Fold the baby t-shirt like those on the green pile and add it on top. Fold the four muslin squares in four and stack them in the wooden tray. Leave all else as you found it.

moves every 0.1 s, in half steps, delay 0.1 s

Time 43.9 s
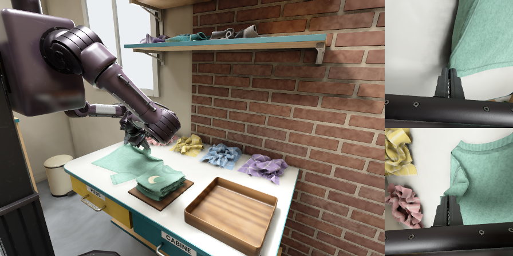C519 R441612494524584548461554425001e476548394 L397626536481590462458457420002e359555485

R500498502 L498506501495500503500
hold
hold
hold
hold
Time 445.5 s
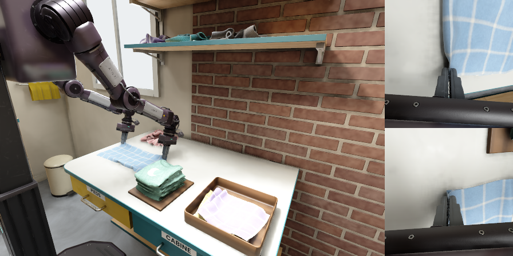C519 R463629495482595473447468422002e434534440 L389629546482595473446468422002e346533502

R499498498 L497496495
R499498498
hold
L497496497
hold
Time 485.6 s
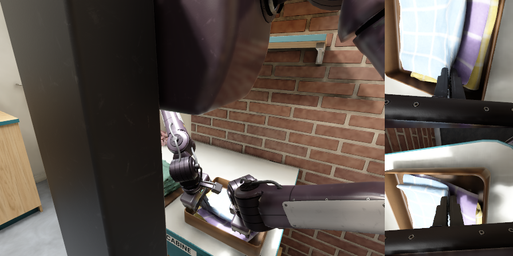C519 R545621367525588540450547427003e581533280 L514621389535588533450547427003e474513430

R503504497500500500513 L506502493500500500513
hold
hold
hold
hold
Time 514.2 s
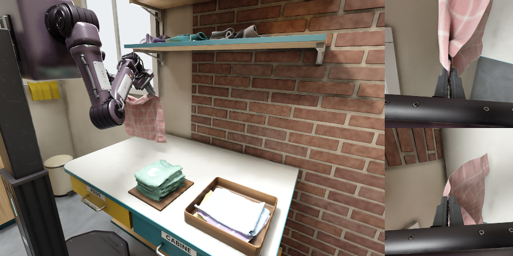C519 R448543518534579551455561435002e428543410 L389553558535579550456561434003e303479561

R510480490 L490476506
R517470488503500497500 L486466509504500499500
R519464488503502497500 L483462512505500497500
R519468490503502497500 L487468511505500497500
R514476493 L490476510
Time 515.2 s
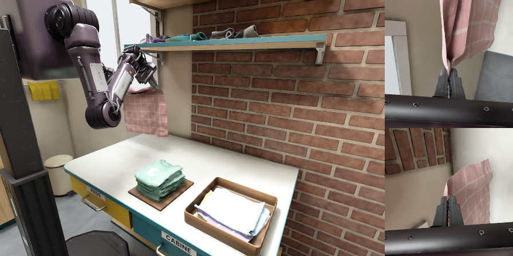C519 R454534515537576553457564437002e423545413 L385544562536577553457564437003e296475560

hold
R499498498
hold
R500498498
R500498498
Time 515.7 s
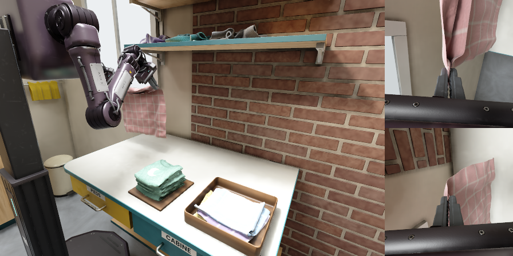C519 R453534515537576553457564437002e423545413 L385544562536577553457564437003e296475560

hold
hold
hold
hold
hold
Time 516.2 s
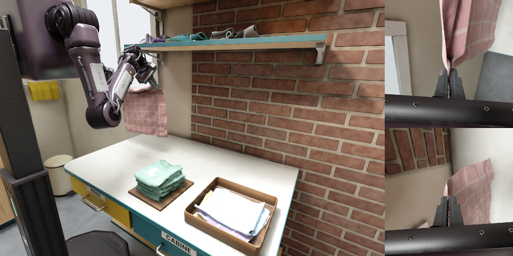C519 R454534515537576553457564437002e423545413 L385544562536577553457564437003e296476560

hold
hold
hold
hold
hold
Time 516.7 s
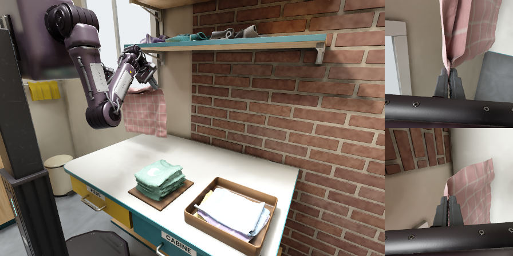C519 R454534515537576553457564437002e423545413 L385544562536577553457564437003e296476560

B496496500
B488486501
B479474502
B474468502
B474469501
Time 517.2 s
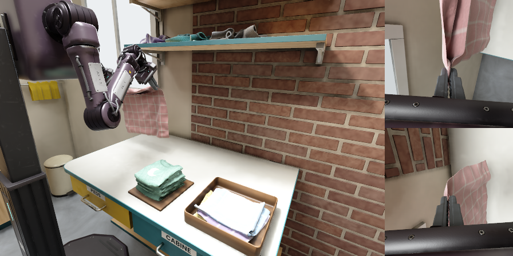C519 R455534508537577553457564436002e425545406 L386544554536577553457564436003e298475553

B482478501
B493491501
hold
hold
hold
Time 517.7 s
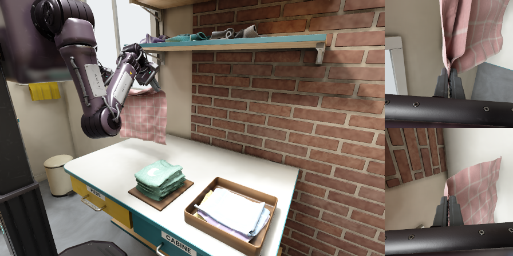C519 R459534496536576553457565437002e430545395 L390544542536577554457564437003e300476540

hold
hold
R504496482
hold
hold
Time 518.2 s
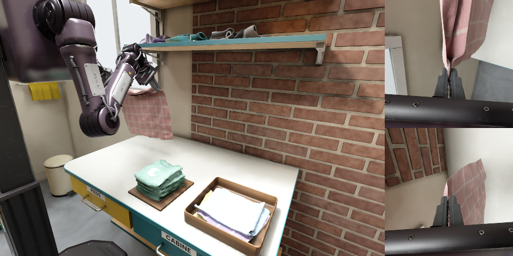C519 R458533496536576554457565437002e428545395 L390543542536576554457565437003e301475541

hold
R499500506 L499500504
R510504519500500500500 L512498519
R526512539 L527498541500500500500
R536524558498500501500 L536504560498500501500
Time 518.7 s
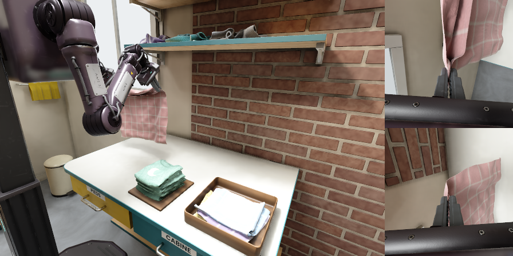C519 R460535501536577553457564436002e429545397 L391544547536577553457564436003e300476541

R538534566497500503500 L538510568495502503500
R532542559497500503500 L533514561
R521546542498500501500 L523516544498500500500
R510548519498500501500 L510522521498500501500e512504503
R502552500498500501500 L502528500497500503500e511504505
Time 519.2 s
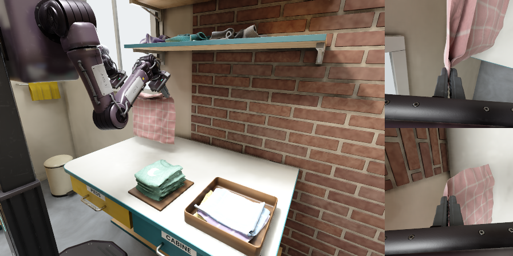C519 R468546516534580550455560434002e430545410 L400548563534579550456561434003e303477541

R491562484497500503500 L493546484495500503500e506516501
R484568472495500503500 L484566474495500503500e498524500
R476564464493500504500 L475566466495500505500
R471554458490500506500 L471554458493500504500
R467548449490500506500 L465548449490500506500
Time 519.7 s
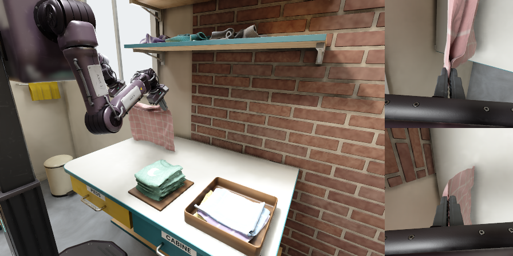C519 R464563510531583546453555431002e428546402 L396563557531583546453555431003e303481541

R462544442492500506500 L462544442490500506500
R460544442492500506500 L460542442490500506500
R462544442490500506500 L462544442490500506500
R464544444488500506500 L464546444490500508500e499514498
R465546447488500507500 L465546447490500508500e500512498
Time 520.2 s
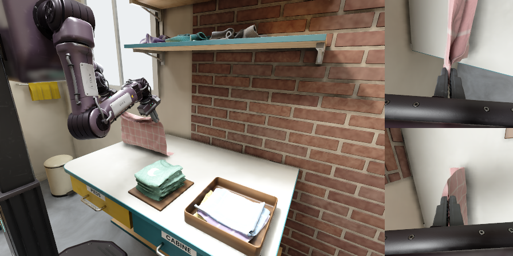C519 R454576495526589538450546427002e424545388 L386576542526589538450546426003e300486539

R465548449490500508500 L465546449490500508500e499516496
R465548449490500508500 L463548448490500508500e497518495
R465548447490500506500 L465548447490500506500e497518495
R465548447490500506500 L465548447490500506500
R465548449490500506500 L465546447490500506500
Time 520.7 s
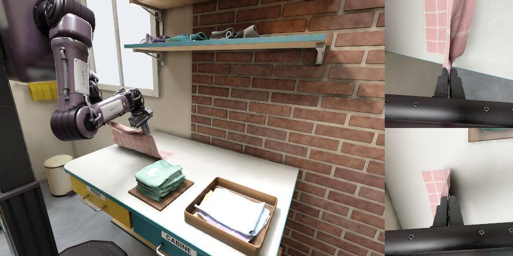C519 R444590481520594529448535423002e420541376 L376590528520594529448535423003e299491538

R467548449493500504500 L467546449493500504500
R468550452495500505500e495486468 L468550452495500503500
R470552454495500503500e494486472 L470552454495502503500
R469554456e500486475 L469554456
R471558456498500501500e505486479 L471558458498500501500
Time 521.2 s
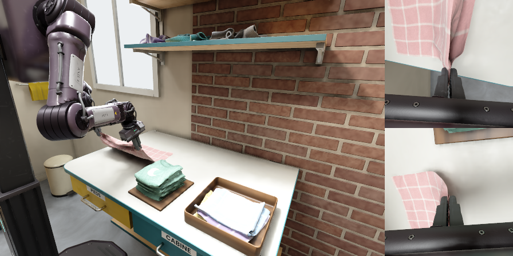C519 R435604468516596524446529421002e420537367 L367604515516596523446528421003e298497536

R473562459495500503500 L472562461495500503500
R474566461493500504500 L476564462493500504500e520530492
R479566468490500508500 L479564466490500506500e526530494
R482562473488500509500 L482560473488500507500
R488544481483502512500 L488544481483500510500
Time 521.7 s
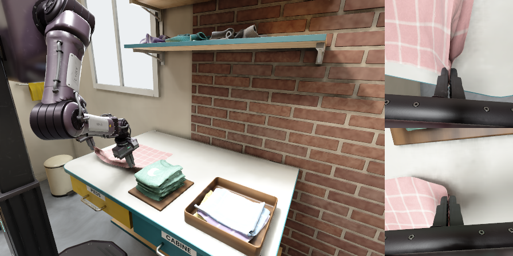C519 R429622458512598517445521419002e418535364 L360622505512598517445521419003e302505533

R492526490480500514500 L493528488480500514500
R496516493478500515500 L494518492478500515500
R496512493478500513500 L494512492478500515500
R496506493483500512500 L496504493482500514500
R497502493488500509500 L497500495488500509500
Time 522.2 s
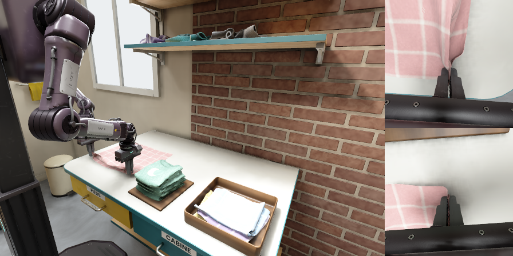C519 R427629456499600498444498417002e409540373 L358629502500600498444498417003e307510532

R499500496493500504500 L499500496493500504500
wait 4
L500498498
R500500498
hold
L500500498
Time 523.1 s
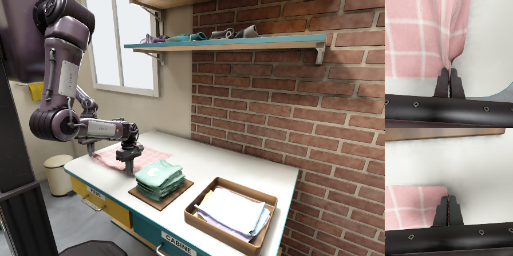C519 R427629455496600494444493418002e406542377 L358629502496600494444493418003e310510532

hold
hold
R500500498500500500538 L500498498500500500537
hold
hold
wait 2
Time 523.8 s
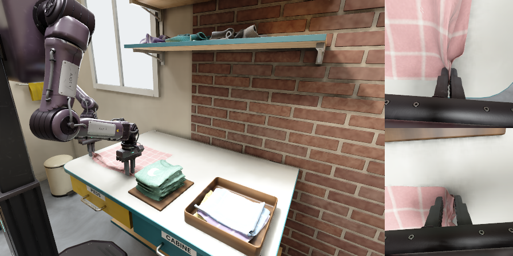C519 R427629455496600494444493418027e406542377 L359629502496600494444493418004e310511532

hold
hold
hold
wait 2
R497480495502500500500 L497480495502500500500
R496460493502500499504 L495460495502500500504
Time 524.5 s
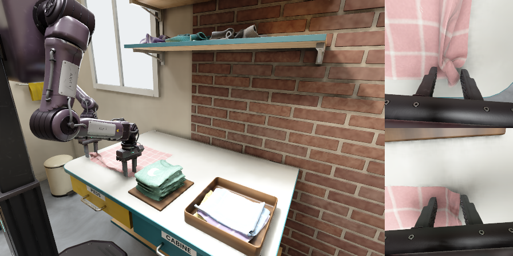C519 R427629455496600494444493418040e406541376 L358629502496600494444493418040e309510532

R498446491502500499500 L497446495502500499500
R501436496502500499505 L499438498504500499505e485470513
R512434509505500497500 L507434514505500497500e489464514
R528440523505502497500 L518438531505500497500
R539454536505500497500 L527454545505500497500
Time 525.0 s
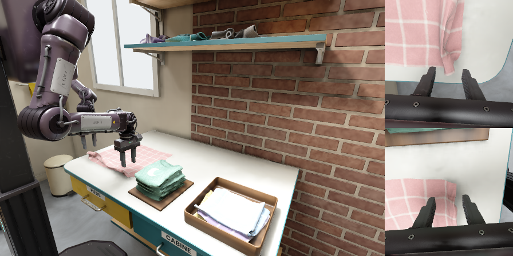C519 R428614455498600497444496417045e403539372 L359614503498600497444496418045e305503535

R545468545505500497500 L531470554505500497500
R548484548 L532484559
R547496546 L532496557
R538502540 L530502546
R530504531 L523502534
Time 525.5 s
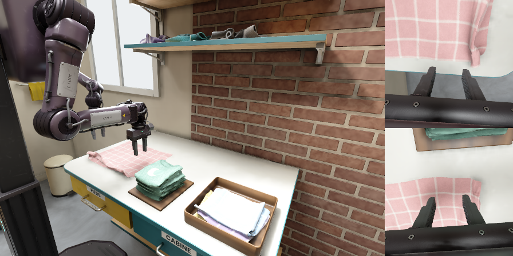C519 R440607468500600500443500418045e404544385 L367607518500600500444500417045e306498537

R517502514 L512500517
hold
hold
hold
hold
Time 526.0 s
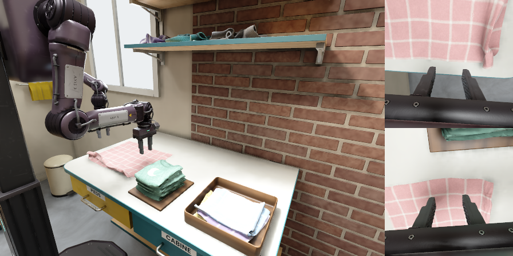C519 R444607472500600500443500418045e406545390 L370608523500600500444500417045e309498538

hold
R501512502 L502512500
R503526503 L502526500e515508499
R505538503 L500538500e519514498
R505548503 L501546502
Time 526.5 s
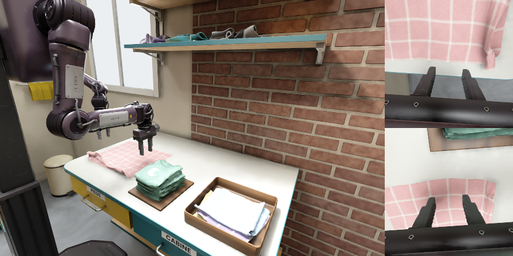C519 R444611473500600500443500418045e407546391 L370611523500600500444500417045e310499538

R504552501 L502552500
R502552500502498499500 L502550500
R502552500 L500550498
R500548498 L499550498
R499540498500500500500 L499542498502500499500
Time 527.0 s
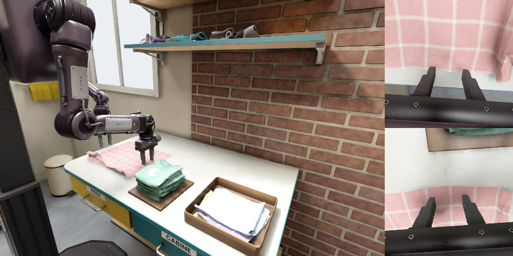C519 R445625474500600501444501417045e412546392 L371625524500600500444500417045e315506535

R500530498 L500530498
R500516498 L500514498
L500502498
hold
hold
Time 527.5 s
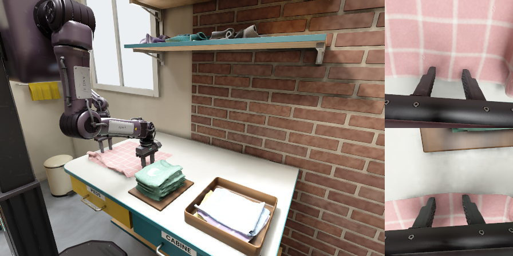C519 R445632474500600500444500417045e414547394 L371632524500600501443501418045e317510533

hold
hold
R498502500 L500502500
L498504500
R500504498 L499504498
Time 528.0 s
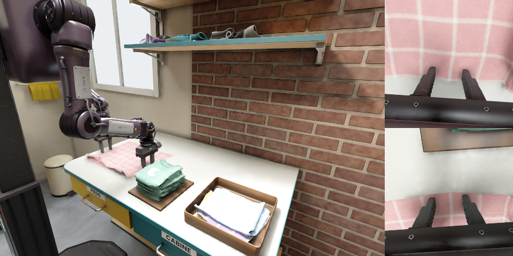C519 R445632474500600500444500417045e414547394 L371632524500600501444501417045e317510533

R500504498500500500493 L499506498500500500494
hold
R500506498
R500506498500500500504 L499504498
hold
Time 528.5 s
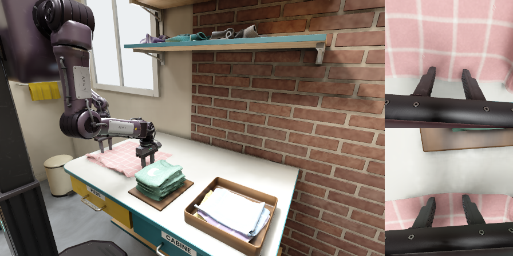C519 R445632474500600500444500417045e414547395 L371632524500600500443500418041e317510533

hold
R499506498500500500494 L498506500500500500493
hold
R499506498500500500493
R499506498500500500504 L499504498
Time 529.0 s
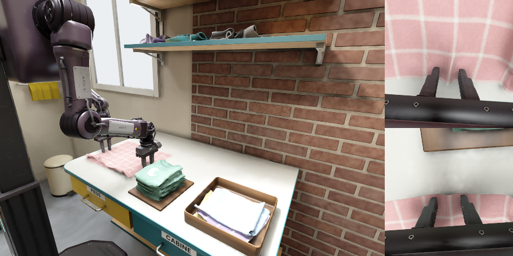C519 R445632474500600500444500417039e414547395 L371632524500600500443500418032e317510533

hold
hold
R499504496500500500493 L499506498502500500493
hold
R499506498
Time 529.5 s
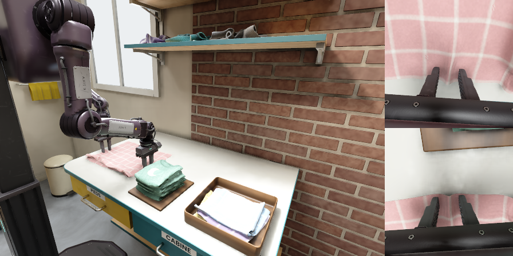C519 R445632474500600500444500417033e414547395 L371632524500600501443500418032e317511533

L499504498500500500504
hold
L500504500
R501506496500500500493 L500506500500500500494
hold
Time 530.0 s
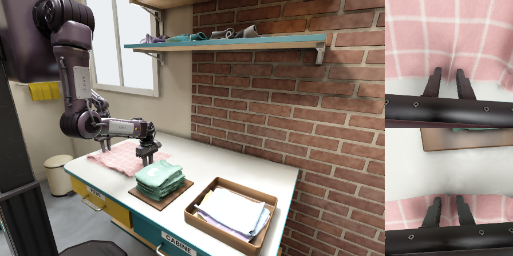C519 R445632474500600500444500417019e414547395 L371632524500600500443500418026e317511533

L498504500500500498493
L498504500500500498504
hold
L499506498
R499506496500500500494 L499506498502500500493
hold
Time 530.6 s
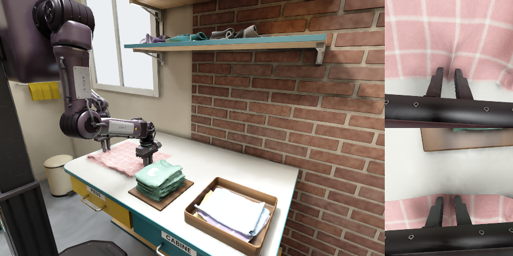C519 R445632474500600500444500417019e414547395 L371632524500600500443500418019e317510533

R501506496500500500494 L499504498
hold
hold
L499506498
R499506498500500500494 L499506498500500500494
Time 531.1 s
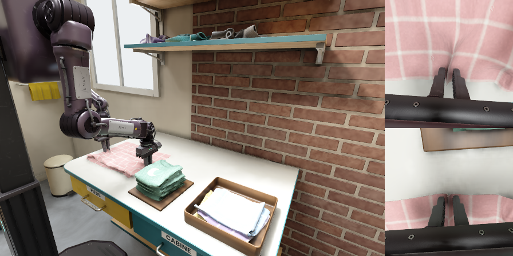C519 R445632474500600500444500417013e414547394 L371632524500600501443501418012e317511533

R499506498500500500494 L499506498500500500494
R499506498500500500495 L498504500500500500495
hold
L499506498
R500504498
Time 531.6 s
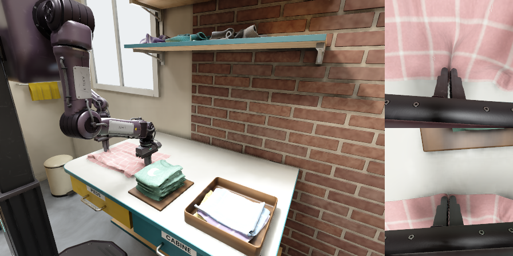C519 R445632474500600500444500417002e414547394 L371632524500600500443500418003e317511533

hold
hold
R499506498 L499504498
hold
hold
L499506498
R500504498
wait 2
R499490498 L497490497
R499474496 L497474497
